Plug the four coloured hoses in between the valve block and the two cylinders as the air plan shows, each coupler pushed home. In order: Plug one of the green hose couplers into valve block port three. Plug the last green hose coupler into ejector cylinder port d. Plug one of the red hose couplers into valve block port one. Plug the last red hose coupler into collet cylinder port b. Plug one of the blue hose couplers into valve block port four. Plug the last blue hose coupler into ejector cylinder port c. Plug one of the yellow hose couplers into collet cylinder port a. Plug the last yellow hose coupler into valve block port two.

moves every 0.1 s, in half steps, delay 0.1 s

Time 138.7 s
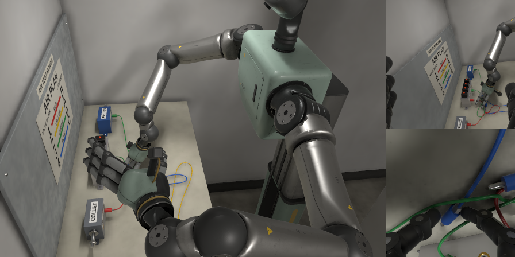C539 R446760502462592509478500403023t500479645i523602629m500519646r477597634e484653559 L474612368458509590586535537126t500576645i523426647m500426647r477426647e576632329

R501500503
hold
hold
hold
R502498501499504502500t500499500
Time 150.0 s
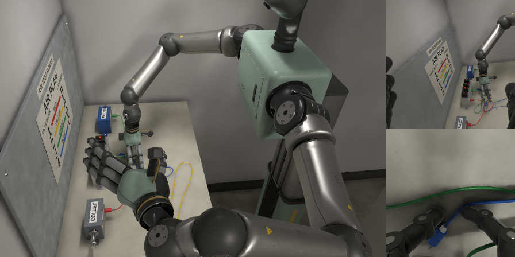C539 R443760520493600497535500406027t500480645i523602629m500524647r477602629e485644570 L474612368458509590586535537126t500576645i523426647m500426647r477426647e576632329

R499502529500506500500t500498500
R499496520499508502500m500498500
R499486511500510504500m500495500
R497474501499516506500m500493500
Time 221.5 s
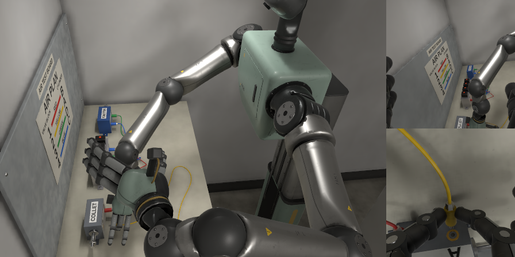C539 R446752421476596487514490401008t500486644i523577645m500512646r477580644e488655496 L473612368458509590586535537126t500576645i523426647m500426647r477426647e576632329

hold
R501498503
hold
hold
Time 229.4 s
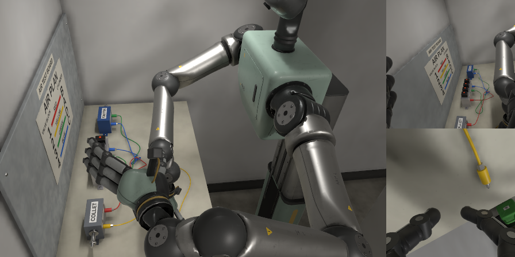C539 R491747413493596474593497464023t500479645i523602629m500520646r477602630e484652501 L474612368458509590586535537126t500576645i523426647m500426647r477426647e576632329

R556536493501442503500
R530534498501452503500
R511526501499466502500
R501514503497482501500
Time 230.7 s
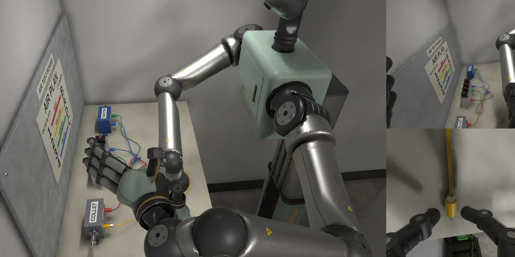C539 R499756412500596474600500497024t500479645i523603629m500520646r477602629e487654497 L473612368458509590586535537126t500576645i523426647m500426647r477426647e576632329

R504510505500504500500
R503510504
R504510502
R502508501
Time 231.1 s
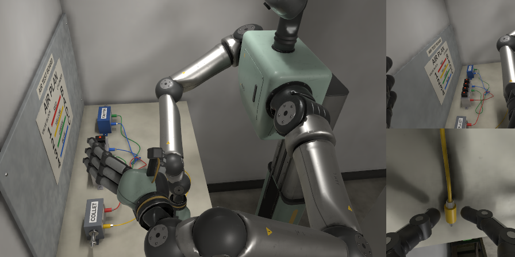C539 R499759412499596474600500495024t500479645i523603629m500520646r477602629e488656497 L474612368458509590586535537126t500576645i523426647m500426647r477426647e576632329

R501506503
R501506503
R501498503
hold
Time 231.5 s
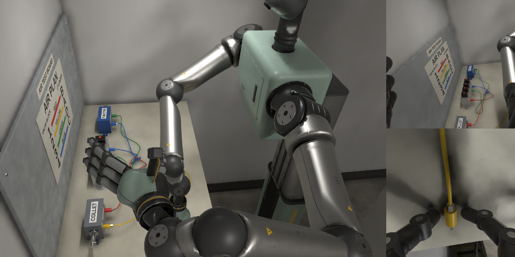C539 R499760412499596474600500495023t500479644i523603629m500520646r477602629e488656497 L474612368458509590586535537126t500576645i523426647m500426647r477426647e576632329

R502498501
hold
hold
hold
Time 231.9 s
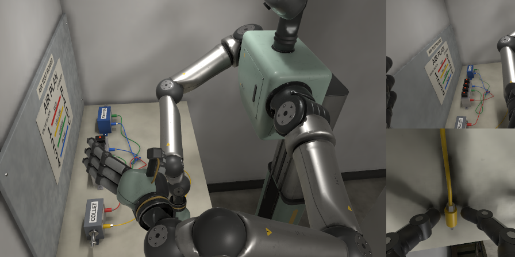C539 R499760412499596474600500495024t500479645i523603629m500520646r477602629e488656497 L474612368458509590586535537126t500576645i523426647m500426647r477426647e576632329

Rt500502500m500498500
Rt500504500m500496500
Rm500496500
Rt500504500m500496500
Rt500504500m500496500
Rt500504500m500496500
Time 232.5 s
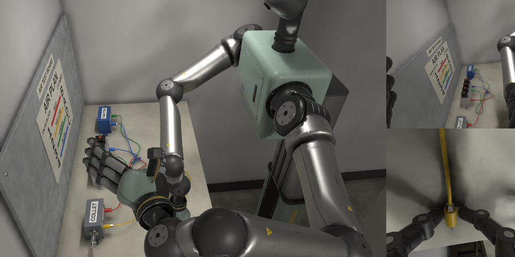C539 R499760412499596474600500495014t500483645i523603629m500515646r477602629e488656497 L473612368458509590586535537126t500576645i523426647m500426647r477426647e576632329

Rt500504500m500496500
Rt500501500m500498499
Rt500506497i500497503m500489495r500497503
Rt500511495i500494505m500481491r500494505
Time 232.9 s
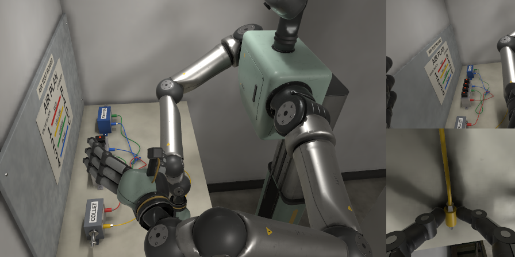C539 R499760412499596474600500495011t500485645i523602629m500513646r477602630e488656497 L474612368458509590586535537126t500576645i523426647m500426647r477426647e576632329

Rt500513494i500494505m500479490r500494505
Rt500513494i500494505r500494505
Ri500494505r500494505
Ri500493505r500493505
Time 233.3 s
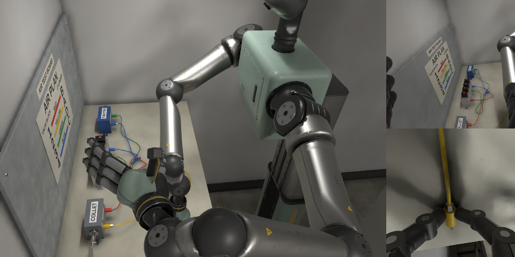C539 R499760412499596474600500495008t500486644i523596635m500512646r477596635e488656497 L474612368458509590586535537126t500576645i523426647m500426647r477426647e576632329

Ri500494504r500493505
hold
R501490503i500495503r500495503
R500472504i500494503r500497502
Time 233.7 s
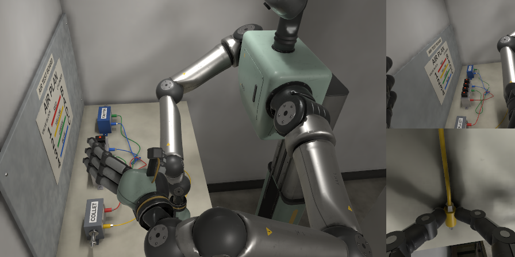C539 R499760412499596474600500495008t500486644i523589640m500512646r477589640e488656497 L474612368458509590586535537126t500576645i523426647m500426647r477426647e576632329

R493456517500504500500
R479448541500512500500i500495502r500498501
R462448564500522500500i500495502r500499500
R453462582499530497500i500495502
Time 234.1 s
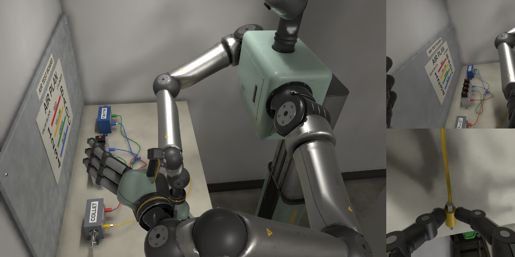C539 R495749419496596474599500486008t500486644i523581643m500512646r477585642e482651506 L474612368458509590586535537126t500576645i523426647m500426647r477426647e576632329

R449476589499534497500r500498501
R446484591501538498500i500498501r500496502e480488582
R446488591500538500500e485488580
R448490588498536499500e490490580
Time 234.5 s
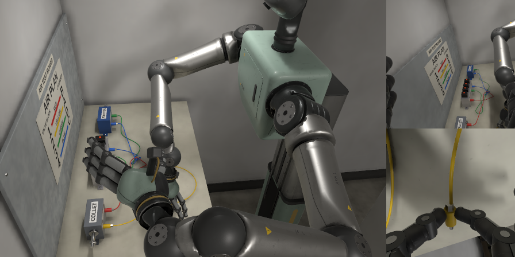C539 R482745439490596475591499459008t500486644i523578645m500512646r477582644e477649526 L473612368458509590586535537126t500576645i523426647m500426647r477426647e576632329

R448492588499536497500r500498501
R444494590498538499500
R445496589500538500500
R445498593500538500500
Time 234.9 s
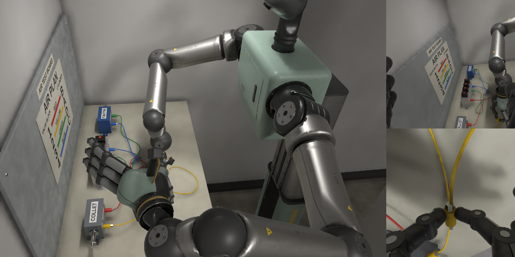C539 R472744456485596478578497438008t500486644i523578645m500512646r477580644e477647544 L473612368458509590586535537126t500576645i523426647m500426647r477426647e576632329

R445498589498536499500
R445498589498536499500
R444500586498536499500e513488554
R442504585500538500500
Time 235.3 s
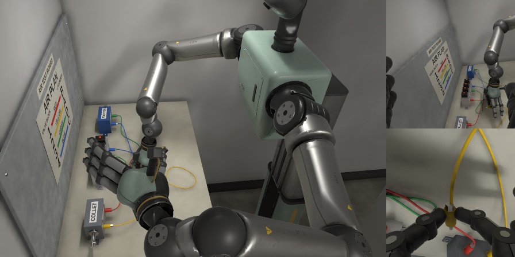C539 R459744475481596482558496418008t500486644i523578645m500512646r477580644e481646559 L473612368458509590586535537126t500576645i523426647m500426647r477426647e576632329

R440506586500538500500
R438510585498538499500
R438516572498534499500
R440526550500526500500
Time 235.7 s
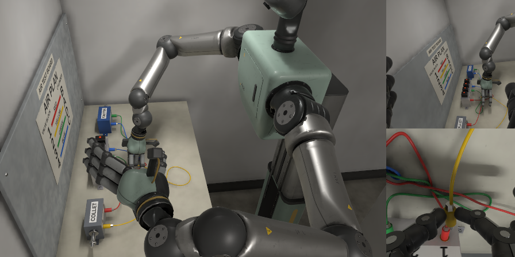C539 R445746493477596487532495405008t500486644i523578645m500512646r477580644e484646567 L474612368458509590586535537126t500576645i523426647m500426647r477426647e576632329

R446528531499518502500
R460520513
R477510501
R492502498
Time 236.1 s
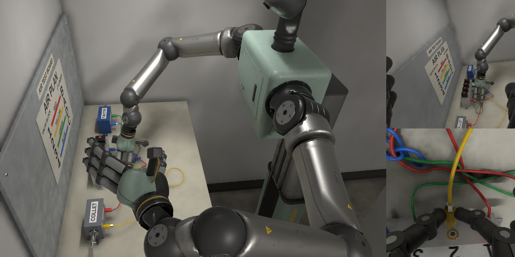C539 R434752498475596489522495402008t500486644i523578645m500512646r477580644e484648565 L473612368458509590586535537126t500576645i523426647m500426647r477426647e576631329

R499498502
hold
hold
hold
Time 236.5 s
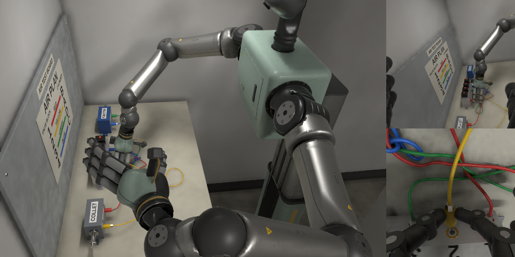C539 R433752498475596489522495403008t500486644i523578645m500512646r477580644e484648565 L474612368458509590586535537126t500576645i523426647m500426647r477426647e576632329

hold
R502500501
hold
hold
R501498503
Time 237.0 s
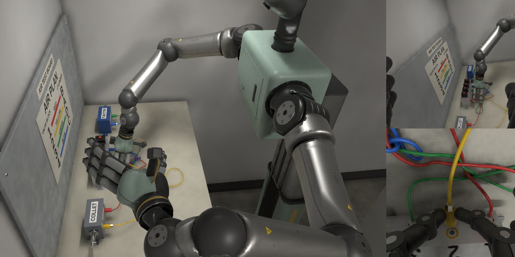C539 R433752498475596489522495403008t500486644i523578645m500512646r477580644e483648564 L474612368458509590586535537126t500576645i523426647m500426647r477426647e576632329

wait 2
R499498502
R496498500
R496500500
R497500501
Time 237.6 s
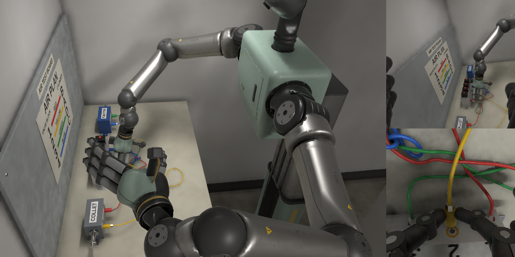C539 R432752498475596490522495403008t500486644i523578645m500512646r477580644e483648564 L473612368458509590586535537126t500576645i523426647m500426647r477426647e576632329

R497498501e494494490
R495498502
R493498501
R495498502
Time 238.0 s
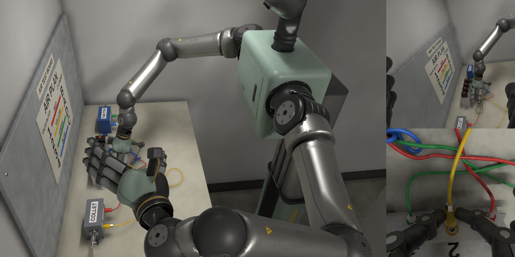C539 R431752498475596489522495403008t500486644i523578645m500512646r477580644e482647563 L473612368458509590586535537126t500576645i523426647m500426647r477426647e576632329

R496498500
R497498501
R496498503
R496498503
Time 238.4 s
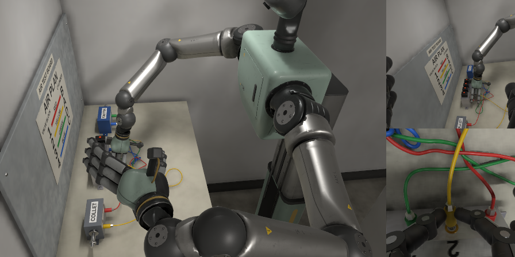C539 R429752497475596489522495403008t500486644i523578645m500511646r477580644e482647562 L474612368458509590586535537126t500576645i523426647m500426647r477426647e576632329

R495498502
R493498501
hold
hold
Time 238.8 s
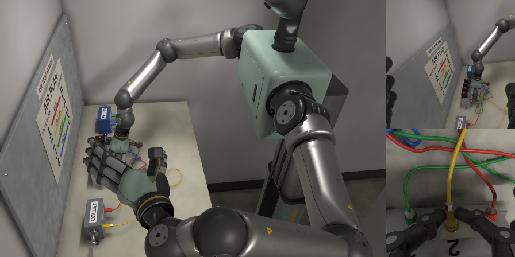C539 R429752497475596490522495403008t500486644i523578645m500511646r477580644e482647561 L474612368458509590586535537126t500576645i523426647m500426647r477426647e576632329

R499498502t500511496m500483493r500499500
R501498503t500505498m500493497
Rt500499500m500500501r500501500
R503498504m500501500r500501500
R508500502t500499500
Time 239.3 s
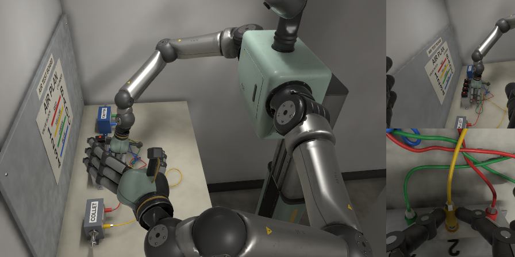C539 R429752497475596489522495403011t500485644i523578645m500513647r477581644e482647562 L473612368458509590586535537126t500576645i523426647m500426647r477426647e576631329

R512504502t500499500m500500499
R514508503t500498500m500501499
R512508502t500498500m500502500
R510504503t500498500m500502500
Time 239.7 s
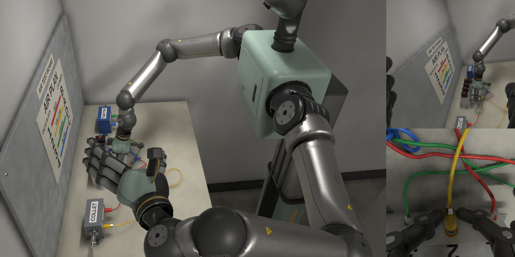C539 R431753497475596489522495403014t500483644i523578645m500514646r477580644e483648562 L473612368458509590586535537126t500576645i523426647m500426647r477426647e576632329

Rm500501500
Ri500505498m500501500r500504498
Ri500514492m500502500r500512493
R502500501t500500501i500524485m500500501r500522485
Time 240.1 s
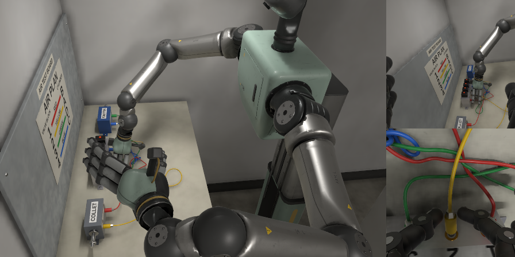C539 R431754497475596489522495403016t500482644i523583642m500516646r477585642e483648562 L473612368458509590586535537126t500576645i523426647m500426647r477426647e576632329

Rt500503501m500497501
hold
Rt500505500m500495500
Rt500505500m500495500
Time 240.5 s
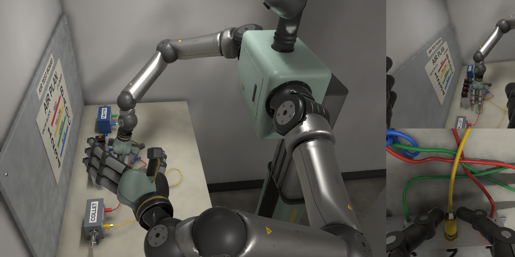C539 R431754497475596489522495403011t500484645i523601631m500513647r477601631e483648562 L473612368458509590586535537126t500576645i523426647m500426647r477426647e576632329

Rt500501500m500497500
Rt500508496i500501499m500487494r500500499
Rt500515492i500498502m500476487r500497502
Rt500521489i500494505m500469481r500494505
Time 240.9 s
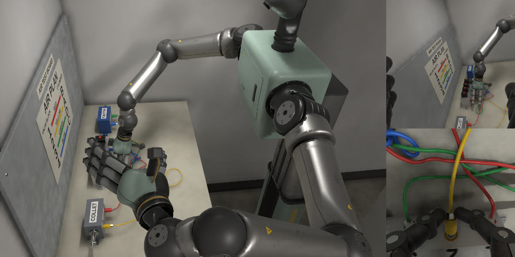C539 R432754497475596490522495403005t500487644i523600632m500509646r477598633e483648562 L474612368458509590586535537126t500576645i523426647m500426647r477426647e576632329

Rt500521489i500493506m500471482r500494504
Rt500518491i500492506m500474485r500495503
R496496498t500521490m500470482r500497502
R493494496t500523487i500496503m500467478
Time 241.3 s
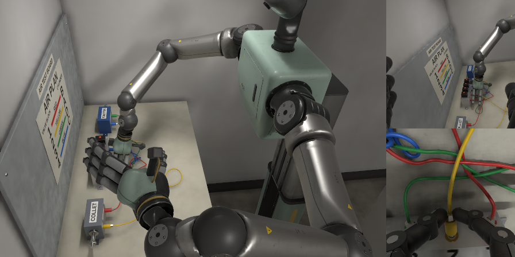C539 R431754497475596490522495403004t500488644i523591639m500509645r477587641e483648562 L474612368458509590586535537126t500576645i523426647m500426647r477426647e576631329

R488494496t500526485i500497502m500464475r500502499
R488494498
R486494497
R482492495i500499501
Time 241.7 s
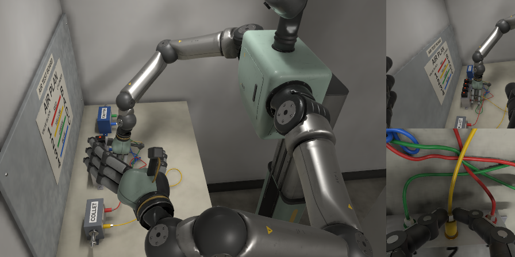C539 R430754497476597490522495402003t500488643i523588640m500509645r477589640e482648561 L474612368458509590586535537126t500576645i523426647m500426647r477426647e576631329

R480492494
R478492495
R478494495i500500499m500463475
R478492495
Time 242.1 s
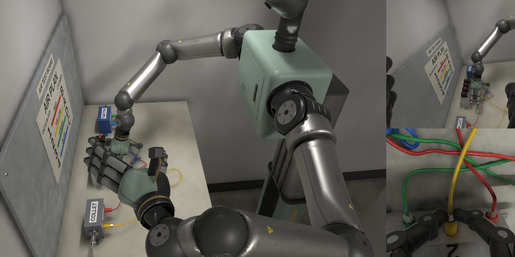C539 R429754497477597490522495403003t500488643i523587642m500509645r477589640e482648560 L474612368458509590586535537126t500576645i523426647m500426647r477426647e576631329

R478490495
hold
hold
R488492498t500525486m500464475
R496494498t500517491i500508495m500473483r500503498
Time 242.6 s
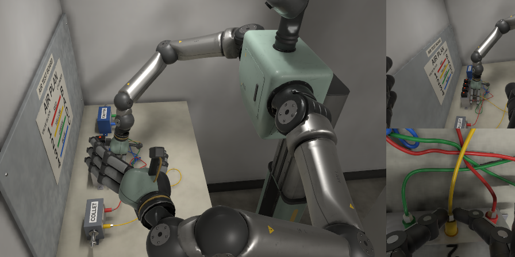C539 R429753497477597490522495403003t500488643i523584643m500509645r477589640e482648560 L474612368458509590586535537126t500576645i523426647m500426647r477426647e576631329

R496496498t500502498i500514491m500493496r500505497
R496492498t500491501i500518486m500509501r500511492
R500476500t500490502i500512490m500511502
R508456502t500490502i500508493m500512502
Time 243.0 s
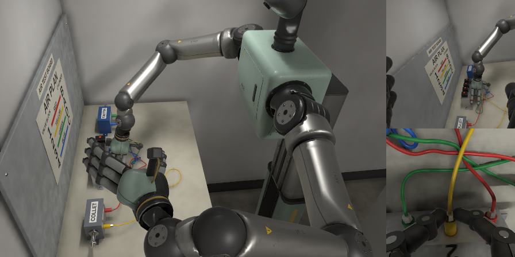C539 R429753497475596490522495402012t500484644i523596635m500513645r477595636e482647561 L473612368458509590586535537126t500576645i523426647m500426647r477426647e576631329

R533440506500500500500t500495501m500506501r500507494
R554428510502500501500t500499500m500501500r500504496e503462533
R572432513i500503498r500504496
R581438513504500500500r500502498
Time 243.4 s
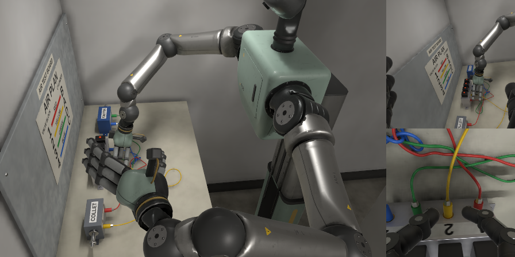C539 R437739497474596490522496402025t500478645i523599632m500521647r477601631e483640570 L473612368458509590586535537126t500576645i523426647m500426647r477426647e576631329

R581450513i500503497
R569462511504500500500
R550478508
R533486506503500499500
